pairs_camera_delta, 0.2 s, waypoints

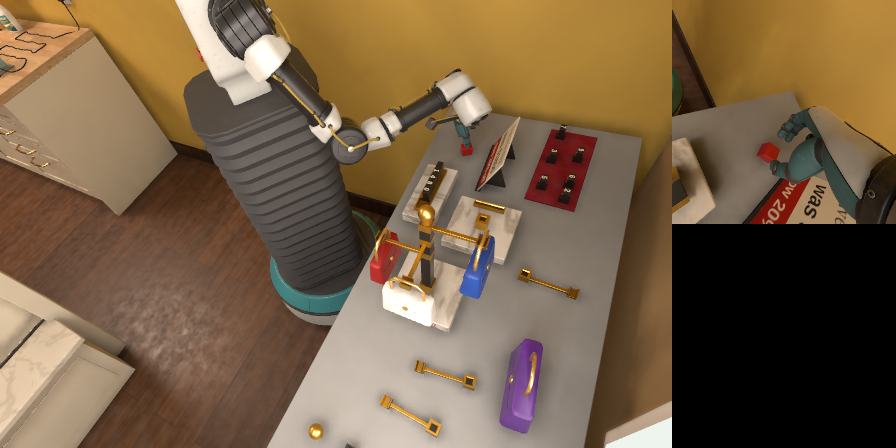R 380 -254 1184, 35 54 76, -5 -80 60, 37, tips 15 21 125, 23 72 126, 6 73 125, -10 40 66, -21 39 60. Base. Camera 930, -19 -58 -79

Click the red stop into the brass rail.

position x=+7 y=+7 z=+12 grip=+1 thumb thumb_x=+0 thumb_y=+0 thumb_z=+0 index index_x=+0 index_y=+0 index_z=+0 middle middle_x=+0 middle_y=+0 middle_z=+1 ring ring_x=+0 ring_y=+0 ring_z=-1 little little_x=+1 little_y=-1 little_z=+0 | base forward=+0 left=+0 turn_left=+0.0
